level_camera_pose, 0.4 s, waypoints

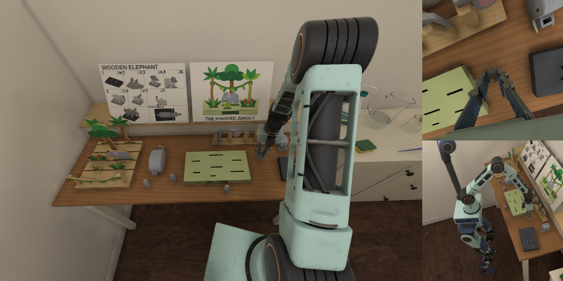R 253 680 461, 0 100 1, 100 0 -9, 22. Base. Camera 745, 0 78 63, 100 0 0
R563670365500600501600500491022 B500500500

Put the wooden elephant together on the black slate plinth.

R583656362500600501600500491009
